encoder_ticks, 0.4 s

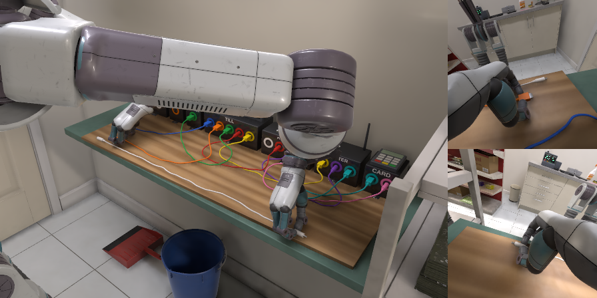R joints 91 53 -120 86 -81 92 41, 501 -472 10, -4 -28 -96, -100 7 2, 0, tips 25 44 132, 28 68 135, 9 54 88. L joints 90 34 -119 85 -71 90 62, 527 256 10, -6 33 -94, 99 17 -1, 6, tips 26 -37 133, 27 -71 136, 9 -55 80. Torso joints 557. Base. Camera -223 -839 730, 66 55 -51, 64 -77 0
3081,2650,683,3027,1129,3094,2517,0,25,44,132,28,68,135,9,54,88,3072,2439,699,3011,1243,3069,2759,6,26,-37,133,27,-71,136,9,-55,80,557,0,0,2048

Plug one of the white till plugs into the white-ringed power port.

3082,2650,684,3028,1129,3095,2517,0,26,54,128,29,57,129,9,54,82,3080,2443,699,3025,1240,3075,2759,0,27,-57,123,32,-50,122,9,-55,80,557,0,0,2048
